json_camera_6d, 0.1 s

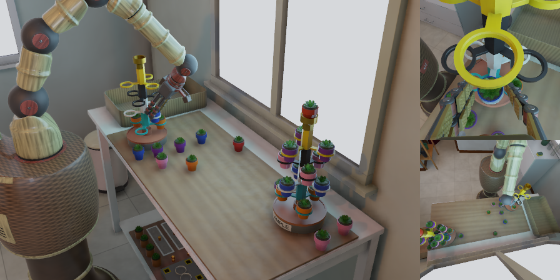R -222 -125 1831, -49 54 68, 52 -44 73, 60. Base. Camera 992, -2 -87 -50
{"arm": {"position": [-0.222, -0.125, 1.831], "rotation": [-0.696, -0.715, 0.066, 0.523, -0.441, 0.730], "gripper": 0.060}, "base": [0.000, 0.000, 0.000]}

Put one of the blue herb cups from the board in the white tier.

{"arm": {"position": [-0.220, -0.127, 1.829], "rotation": [-0.696, -0.715, 0.071, 0.526, -0.440, 0.728], "gripper": 0.060}, "base": [0.000, 0.000, 0.000]}
